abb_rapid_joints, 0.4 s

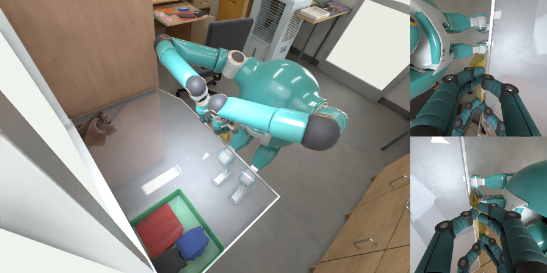R joints 112 74 -69 128 128 -89 -93, 303 -140 929, -42 10 -90, -90 10 43, 0, tips 0 -8 145, 12 6 145, -12 5 147. L joints 145 36 -100 104 -36 69 73, 306 -58 929, -43 -4 -90, 90 -10 -42, 0, tips 0 2 144, 12 2 144, -12 -3 147. Torso joints 377. Base. Camera 814 228 1574, -50 -38 -78, -71 69 12
T_ROB_R: MoveAbsJ [111.6,73.7,-68.6,127.7,127.5,-88.7,-93.3], vmax, fine, tool0;
T_ROB_R: g_MoveTo 0.0;
T_ROB_R: Set_thumb [0.0,-7.6,145.0];
T_ROB_R: Set_index [11.5,5.6,145.0];
T_ROB_R: Set_middle [-11.5,5.4,146.7];
T_ROB_L: MoveAbsJ [144.6,36.2,-100.4,103.8,-35.9,68.8,72.7], vmax, fine, tool0;
T_ROB_L: g_MoveTo 0.0;
T_ROB_L: Set_thumb [0.0,2.2,144.4];
T_ROB_L: Set_index [11.5,2.4,143.8];
T_ROB_L: Set_middle [-11.5,-2.9,146.8];
Set_torso [377.0];
Set_base [0.0,0.0,0.0];

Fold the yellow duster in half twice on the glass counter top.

T_ROB_R: MoveAbsJ [109.2,70.6,-69.5,117.7,123.7,-92.4,-99.8], vmax, fine, tool0;
T_ROB_R: Set_thumb [0.0,15.0,131.9];
T_ROB_R: Set_index [11.5,-8.7,137.6];
T_ROB_R: Set_middle [-11.5,-13.1,137.1];
T_ROB_L: MoveAbsJ [140.6,34.0,-101.4,93.6,-37.6,74.0,66.3], vmax, fine, tool0;
T_ROB_L: Set_thumb [0.0,-18.3,131.3];
T_ROB_L: Set_index [11.5,14.2,136.9];
T_ROB_L: Set_middle [-11.5,16.3,136.1];
Set_base [0.0,0.1,0.0];
